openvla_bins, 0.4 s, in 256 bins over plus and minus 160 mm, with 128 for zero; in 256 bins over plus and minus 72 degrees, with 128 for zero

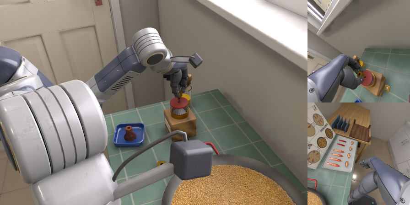R 4 232 284, 33 64 70, 2 73 -68, 96, tips 15 -12 123, 21 106 124, 4 106 125, -13 107 122, -28 104 102. L 76 -35 838, 12 77 63, -41 62 -67, 13, tips 15 -33 124, 23 -59 126, 5 -62 125, -10 -43 56, -22 -42 51. Base. Camera 633, -8 -81 -58

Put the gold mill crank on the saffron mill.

128 128 128 128 128 128 255 128 128 128 128 128 128 128 128 128 128 128 128 128 128 128 128 131 125 128 128 128 0 127 128 128 128 129 127 128 128 128 128 128 128 128 128 128 128 128 128
